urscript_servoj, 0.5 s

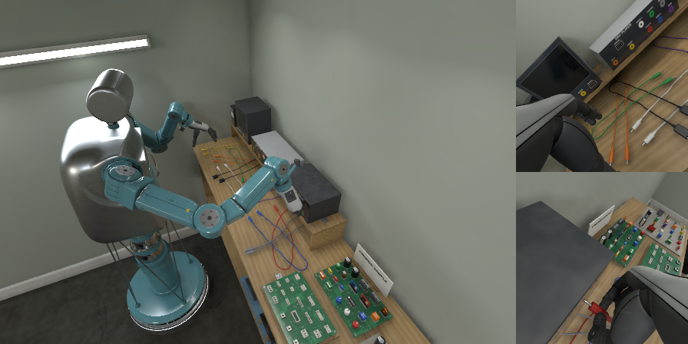R joints 72 44 -49 76 50 -99 111, 606 -371 977, 21 42 -88, 7 -91 -42, 0, tips 17 36 105, 19 56 108, 7 45 62. L joints 28 29 -11 141 27 -115 32, 414 240 986, 0 0 -100, -100 0 0, 96, tips 15 12 123, 21 -106 124, 4 -106 125. Torso joints 306. Base. Camera 220 -1002 1743, 29 73 -62, 92 -40 -4
servoj([1.2479, 0.7659, -0.8496, 1.3232, 0.8704, -1.7248, 1.9368]) # right
rq_move(255) # right
set_thumb([0.017, 0.036, 0.105]) # right
set_index([0.019, 0.056, 0.108]) # right
set_middle([0.007, 0.045, 0.062]) # right
servoj([0.4863, 0.5135, -0.1834, 2.4669, 0.4725, -2.0106, 0.5630]) # left
rq_move(0) # left
set_thumb([0.015, 0.012, 0.123]) # left
set_index([0.021, -0.106, 0.124]) # left
set_middle([0.004, -0.106, 0.125]) # left
set_torso([0.306])
set_base([0.000, 0.000, 0.0000])

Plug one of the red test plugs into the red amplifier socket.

servoj([1.2530, 0.7581, -0.8507, 1.3106, 0.8674, -1.7245, 1.9340]) # right
rq_move(254) # right
set_thumb([0.022, 0.054, 0.095]) # right
set_index([0.023, 0.038, 0.094]) # right
servoj([0.4875, 0.5131, -0.1847, 2.4623, 0.4720, -2.0082, 0.5618]) # left
set_base([0.000, 0.000, 0.0005])
